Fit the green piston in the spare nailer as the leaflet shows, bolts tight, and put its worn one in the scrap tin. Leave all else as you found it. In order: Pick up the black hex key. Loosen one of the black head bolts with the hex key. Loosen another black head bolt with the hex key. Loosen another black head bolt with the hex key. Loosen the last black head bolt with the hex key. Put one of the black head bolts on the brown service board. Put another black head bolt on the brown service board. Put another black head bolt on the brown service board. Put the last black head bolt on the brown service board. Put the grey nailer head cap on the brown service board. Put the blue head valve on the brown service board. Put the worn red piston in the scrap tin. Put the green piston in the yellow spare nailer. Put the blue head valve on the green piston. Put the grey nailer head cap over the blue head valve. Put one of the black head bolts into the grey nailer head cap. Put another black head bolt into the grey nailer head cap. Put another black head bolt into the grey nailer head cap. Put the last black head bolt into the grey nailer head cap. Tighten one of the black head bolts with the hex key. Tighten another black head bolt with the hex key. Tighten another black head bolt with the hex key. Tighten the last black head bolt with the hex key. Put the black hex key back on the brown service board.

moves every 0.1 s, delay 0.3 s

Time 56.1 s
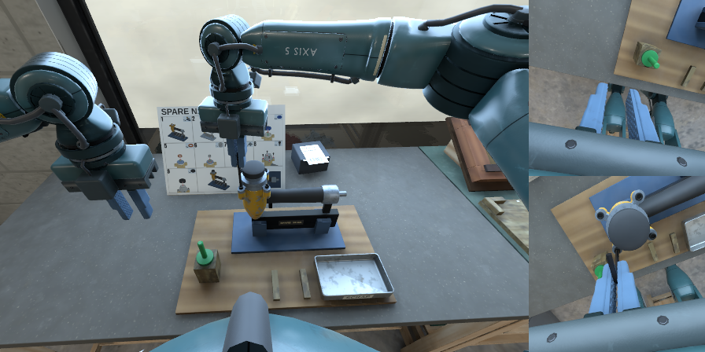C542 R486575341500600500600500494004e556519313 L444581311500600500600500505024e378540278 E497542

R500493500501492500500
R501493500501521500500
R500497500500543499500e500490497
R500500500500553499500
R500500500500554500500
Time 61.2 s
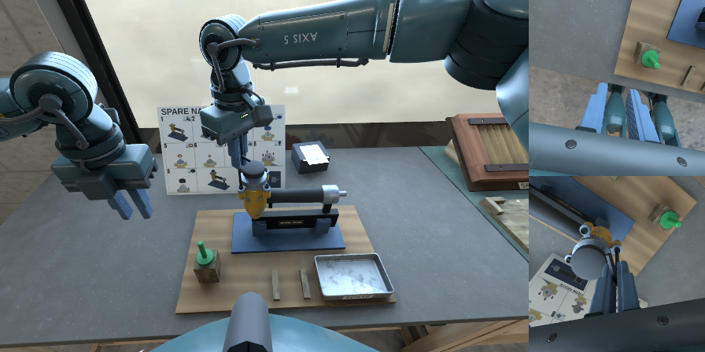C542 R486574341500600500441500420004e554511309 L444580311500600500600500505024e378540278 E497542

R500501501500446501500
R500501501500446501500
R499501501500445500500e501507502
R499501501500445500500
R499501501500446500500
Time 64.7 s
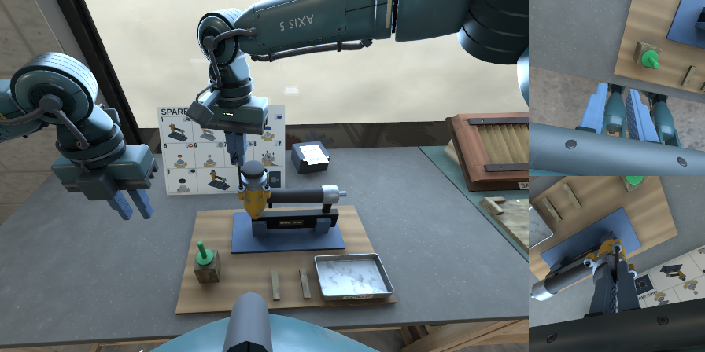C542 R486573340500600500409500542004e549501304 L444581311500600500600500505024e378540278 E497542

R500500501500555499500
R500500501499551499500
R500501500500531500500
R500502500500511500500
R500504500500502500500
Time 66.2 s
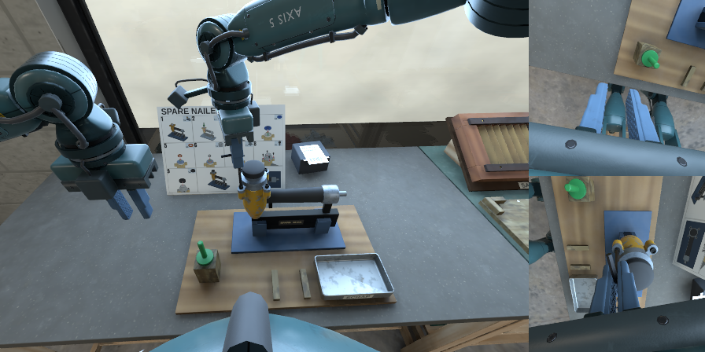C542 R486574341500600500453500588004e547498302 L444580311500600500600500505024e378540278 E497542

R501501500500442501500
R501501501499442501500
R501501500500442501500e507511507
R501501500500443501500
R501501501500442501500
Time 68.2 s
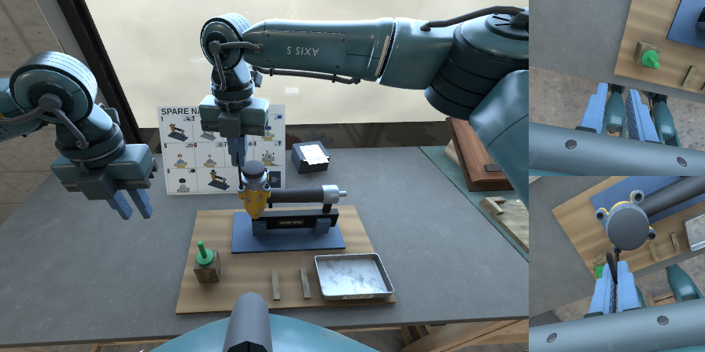C542 R486574341500600500600500493004e556519312 L444580311500600500600500505024e378540278 E497542

R500493501500523500500
R499496501500543500500
R497498502500552499500
R496499503500554499500
R496499505500555500500
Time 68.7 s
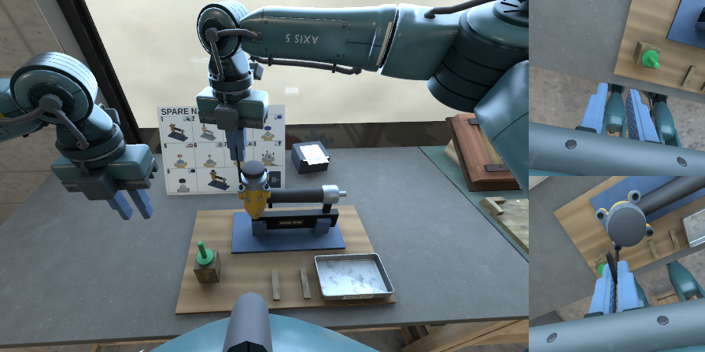C542 R486571341500600500593500462004e555516312 L444581311500600500600500505024e378540278 E497542

R496499506500555500500
R496499507500555500500e492491496
R496499508500555500500
R496498510500555500500
R497498511500555499500
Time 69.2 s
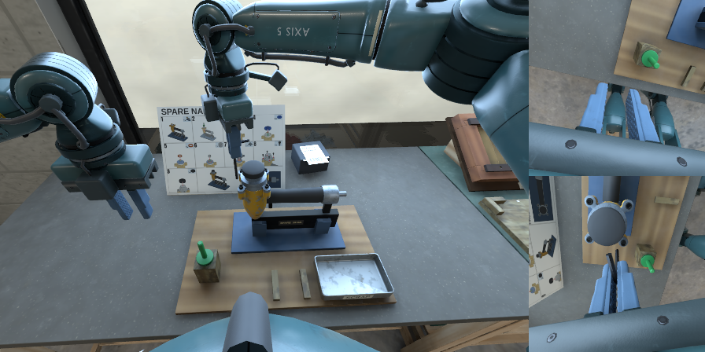C542 R484570344500600500526500404004e552514311 L444581311500600500600500505024e378540278 E497542

R499499511500554499500
R500499511500554499500
R502499510500555500500
R503499509500555500500
R503499509500555499500
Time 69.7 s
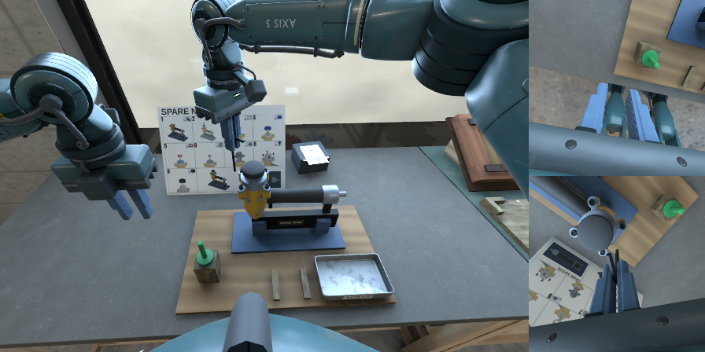C542 R483569349500600500431500427004e546511309 L444581311500600500600500505024e378540278 E497542

R503498507500555499500e494493496
R503499506500555499500e495491494
R504499504500553500500
R503499503500549500500
R501500502500541499500
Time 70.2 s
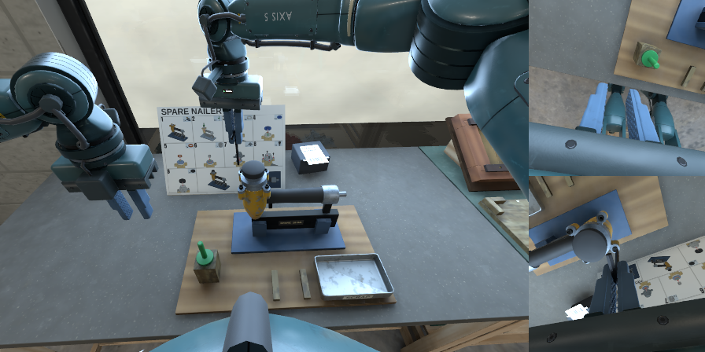C542 R485569354500600500405500531004e543508307 L444581311500600500600500505024e378540278 E497542

R500500501500529499500
R500500500500518500500
R500500500500509500500
R501500500500504500500
R500500500
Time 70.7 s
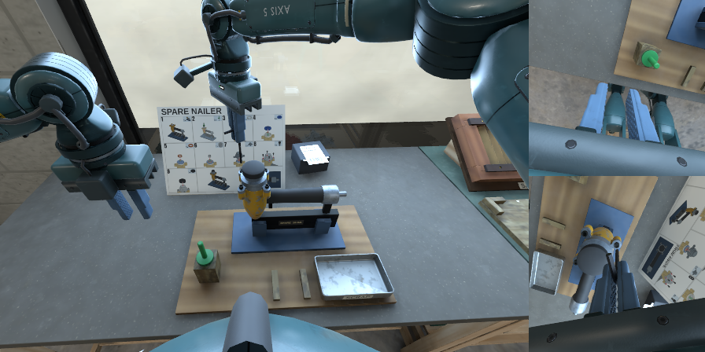C542 R485568355500600500444500583004e542506306 L444581311500600500600500505024e378540278 E497542

hold
hold
R500509500500499500500
R500517499500498500500
R500515499
R500507500
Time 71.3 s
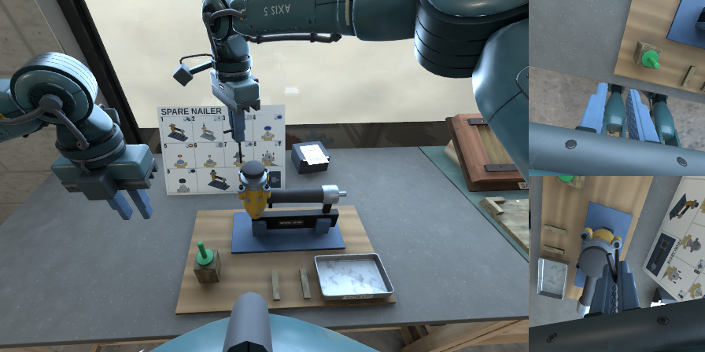C542 R485568355500600500447500585004e541506306 L444581311500600500600500505024e378540278 E497542

R500505500
R500506500
hold
hold
R500501500500479500500
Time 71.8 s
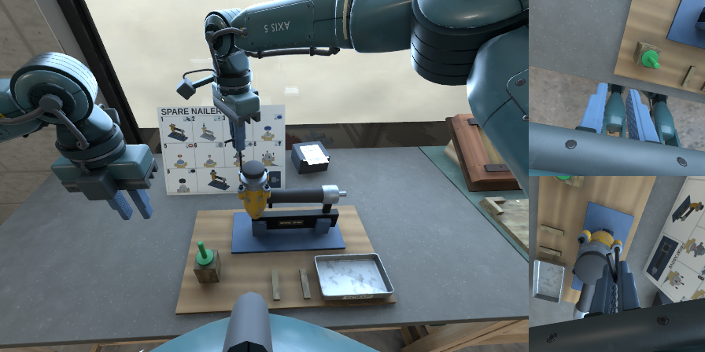C542 R485574355500600500446500584004e542508307 L444581311500600500600500505024e378540278 E497542

R501501500500457501500
R501501500500449501500
R501501500500448501500
R500501500500448500500
R500501500500449500500
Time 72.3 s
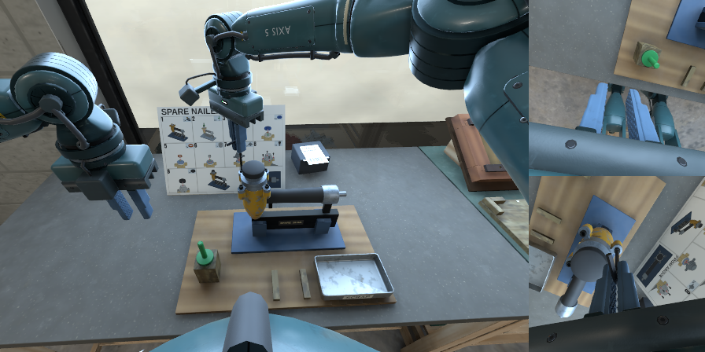C542 R485575355500600500417500556004e544510308 L444581311500600500600500505024e378540278 E497542

R501501500500448501500e503505503
R501501500500448501500
R501501501500448501500
R500501501500449500500
R500501501500449500500
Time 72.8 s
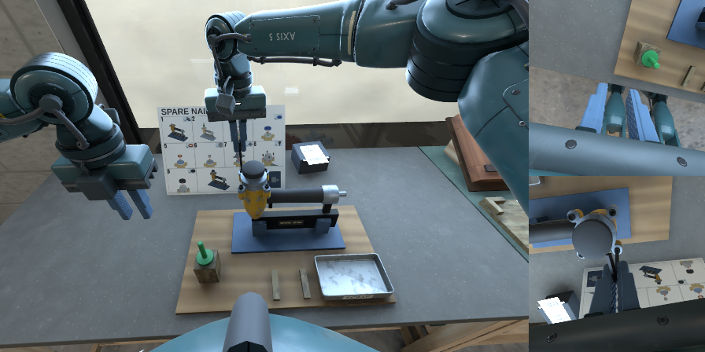C542 R486575355500600500406500465004e546513310 L444581311500600500600500505024e378540278 E497542

R501501501500448501500
R501501501500448501500
R500501501500449500500
R500501501500449500500e499503501
R499501501500448500500
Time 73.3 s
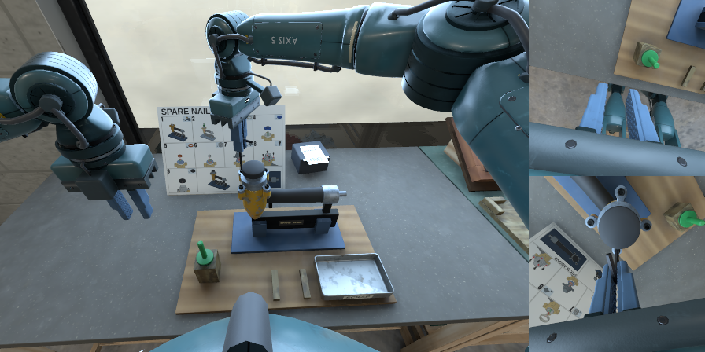C542 R486575355500600500465500406004e547517311 L444580311500600500600500505024e378540278 E497542

R500501501500448501500
R500501501500449501500
R500501501500449501500
R499501500501449500500
R499501500501449500500
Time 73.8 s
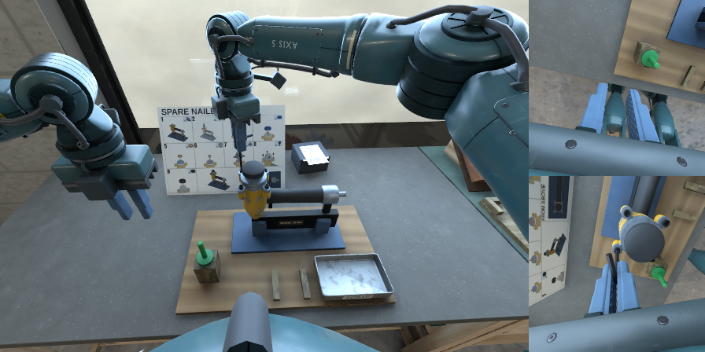C542 R486575356500600500557500417004e547520312 L444581311500600500600500505024e378540278 E497542

R499501501500449500500
R499501500500449500500
R500500501500452501500
R500497501500470501500
R500493501500493500500
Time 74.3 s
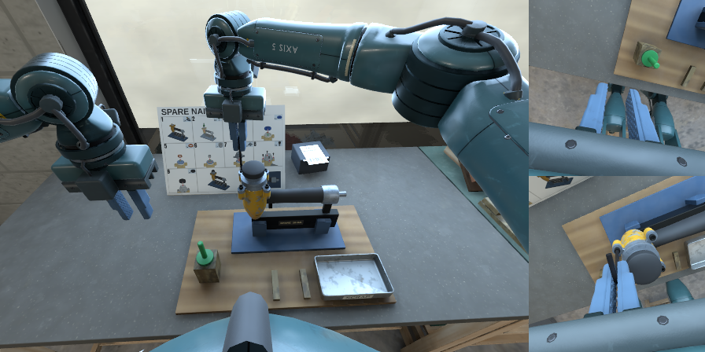C542 R485575356500600500600500498004e547523313 L444581311500600500600500505024e378540278 E497542

R500493500501521499500e498491498
R500497499501543499500e499491498
R500500500500553500500
R501500501499554500500
R501500501499554500500
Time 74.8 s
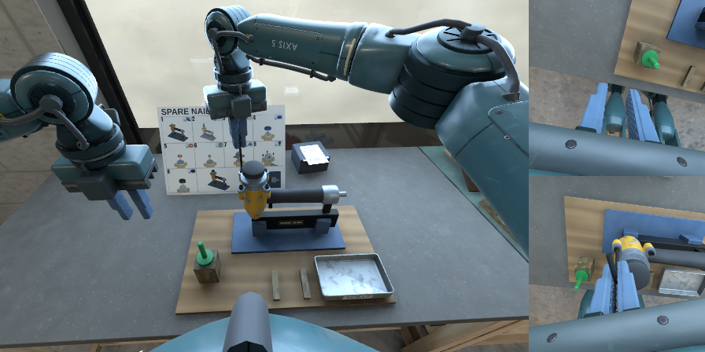C542 R485573356500600500598500521004e547521312 L444581311500600500600500505024e378540278 E497542

R501500499500554500500
R501500498500554500500
R501500499500555499500e499492497
R500500499500555499500
R499500499500554499500
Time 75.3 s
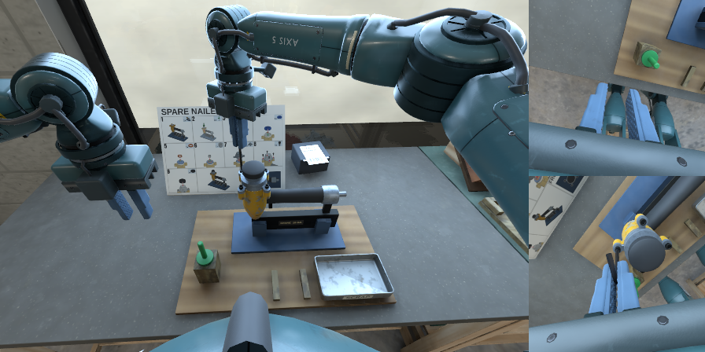C542 R486573356500600500570500429004e548519312 L444581311500600500600500505024e378540278 E497542

R500500499500554500500
R500500500500555500500
R501500499500555500500
R499500499499554499500
R499500500499555499500e494491496
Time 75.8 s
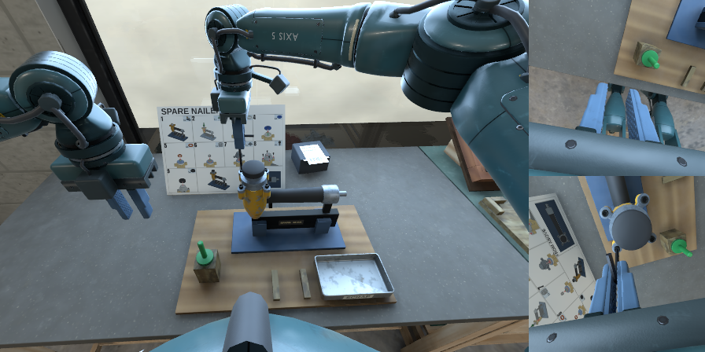C542 R486573355500600500476500403004e547516311 L444580311500600500600500505024e378540278 E497542

R499500500500555499500
R500500500500555500500
R500500499500554500500
R499500500500554499500
R499500500500554499500
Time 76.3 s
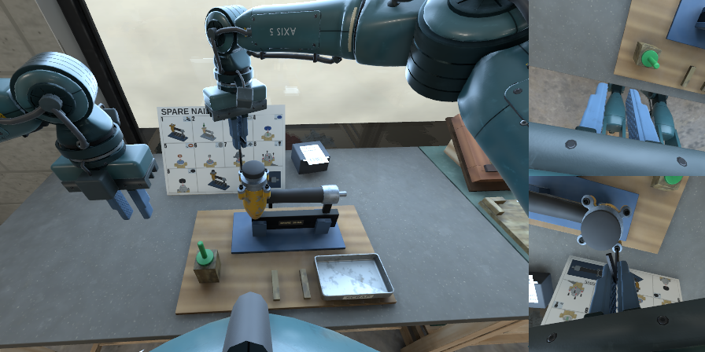C542 R486573355500600500405500470004e545512309 L444581311500600500600500505024e378540278 E497542

R498499500500555499500
R500500500500555500500
R500500500500554500500
R500500501499554499500
R499500501499555499500
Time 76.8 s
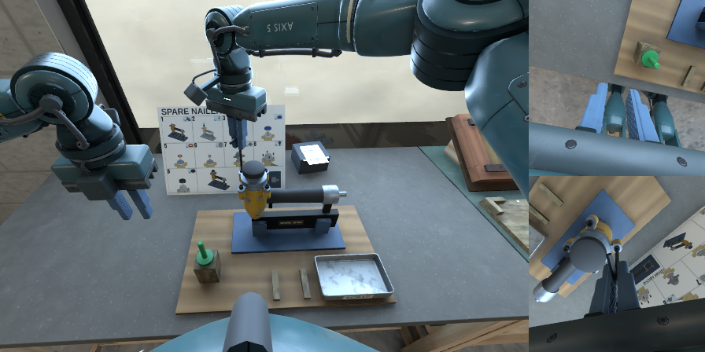C542 R485573355500600500424500565004e543509307 L444581311500600500600500505024e378540278 E497542

R499500501500551499500e493493494
R500501501500532500500
R500502500500512500500
R501505500
R500506500
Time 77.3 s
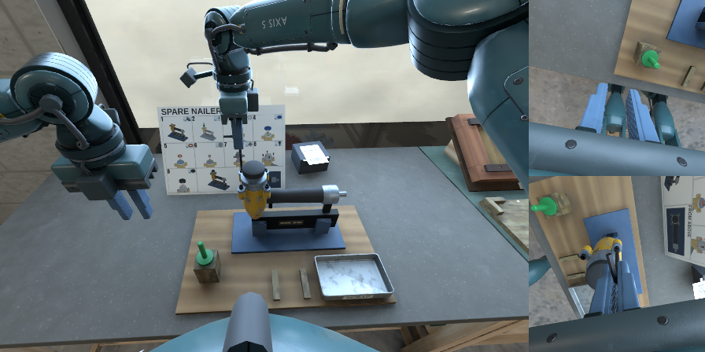C542 R485573355500600500509500600004e539506305 L444581311500600500600500505024e378540278 E497542

R500504500
hold
hold
R501502500500477501500
R501501500500455501500
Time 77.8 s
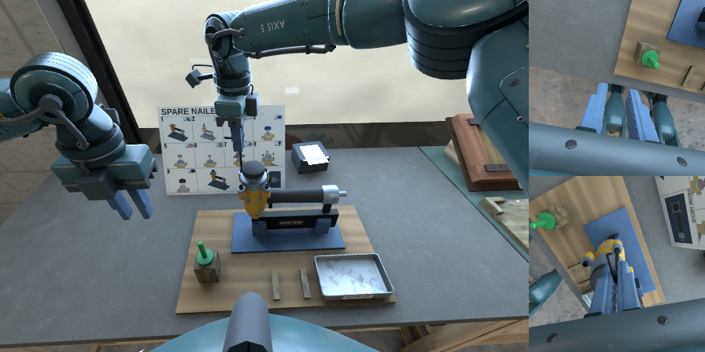C542 R485575355500600500514500599004e539506306 L444581311500600500600500505024e378540278 E497542

R501501500500446501500
R500501499501445500500
R500501499501445500500
R500501500500445500500e503505502
R501501500500446501500
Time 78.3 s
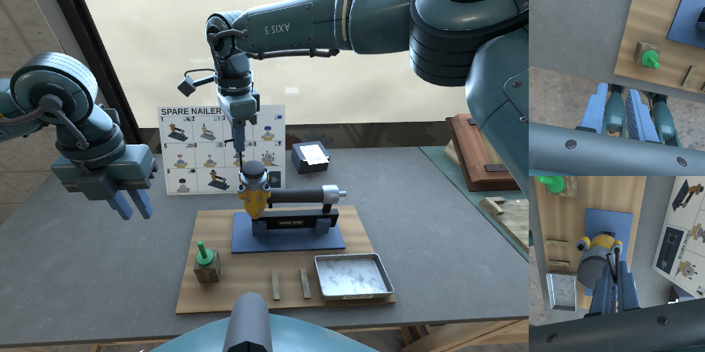C542 R485575355500600500454500589004e542508307 L444581311500600500600500505024e378540278 E497542

R501501500500446501500
R501501500500446501500
R501501501500446501500
R501501501500446501500
R500501501500446500500
